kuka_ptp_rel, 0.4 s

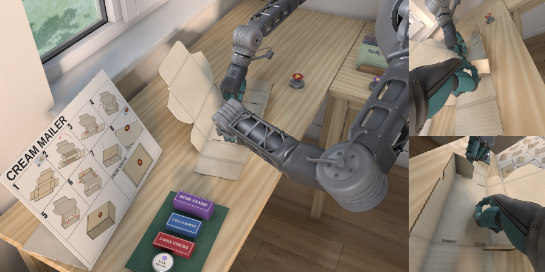R joints 47 43 -79 101 62 -46 -9, 450 -84 16, -5 -7 -100, 41 91 -9, 0, tips 32 78 95, 29 110 121, 5 40 64, -10 37 59. L joints 36 55 -65 106 82 -50 -47, 420 156 40, 1 1 -100, -12 99 1, 0, tips 32 -78 94, 29 -108 122, 6 -40 64, -10 -38 59. Torso joints 371. Base. Camera 320 1049 873, 16 -74 -66, -98 -19 -2

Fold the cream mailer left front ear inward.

L: PTP_REL {A1 0.07, A2 -3.58, A3 -1.66, A4 -0.52, A5 -1.27, A6 -1.78, A7 -2.27}
L: SET_index({index_x 0.6, index_y -2.6, index_z -1.2})
